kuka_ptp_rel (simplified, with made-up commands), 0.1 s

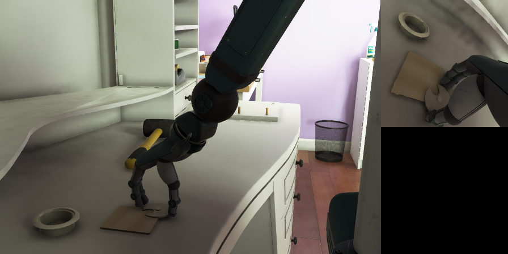R joints -69 28 121 -6 0, 230 493 19, 0 0 -100, 36 93 0, 58, tips 15 10 125, 21 83 125, 4 83 125. Torso joints 482. Camera -440 272 351, 94 22 -25, 23 -97 0

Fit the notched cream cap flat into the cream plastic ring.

GRIP(56.3)
SET_thumb({thumb_x 0.0, thumb_y 2.2, thumb_z 0.0})
SET_index({index_x 0.0, index_y -3.0, index_z 0.5})
SET_middle({middle_x 0.0, middle_y -2.7, middle_z -0.3})
